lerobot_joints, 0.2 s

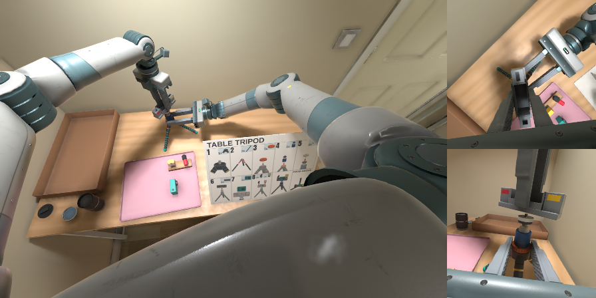R joints 61 23 -114 54 37 46 -147, 713 -9 938, 31 94 -14, 95 -31 0, 40. L joints 82 6 -97 61 87 -80 5, 713 -7 1031, 0 0 -100, -78 -63 0, 32. Torso joints 904. Base. Camera 119 -28 1611, 44 -19 -87, -40 -92 0
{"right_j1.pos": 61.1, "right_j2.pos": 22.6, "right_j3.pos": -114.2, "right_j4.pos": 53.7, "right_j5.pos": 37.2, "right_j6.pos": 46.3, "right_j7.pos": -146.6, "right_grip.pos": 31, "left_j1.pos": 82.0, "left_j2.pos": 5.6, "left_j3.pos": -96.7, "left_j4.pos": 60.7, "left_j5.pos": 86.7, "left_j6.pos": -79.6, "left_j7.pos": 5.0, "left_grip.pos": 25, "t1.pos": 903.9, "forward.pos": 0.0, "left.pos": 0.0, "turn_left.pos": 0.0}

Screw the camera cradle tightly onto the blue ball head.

{"right_j1.pos": 61.2, "right_j2.pos": 22.6, "right_j3.pos": -114.4, "right_j4.pos": 53.8, "right_j5.pos": 37.0, "right_j6.pos": 46.2, "right_j7.pos": -146.5, "right_grip.pos": 24, "left_j1.pos": 81.5, "left_j2.pos": 5.3, "left_j3.pos": -96.7, "left_j4.pos": 60.0, "left_j5.pos": 86.4, "left_j6.pos": -79.2, "left_j7.pos": 4.8, "left_grip.pos": 17, "t1.pos": 903.9, "forward.pos": 0.2, "left.pos": 0.0, "turn_left.pos": 0.0}
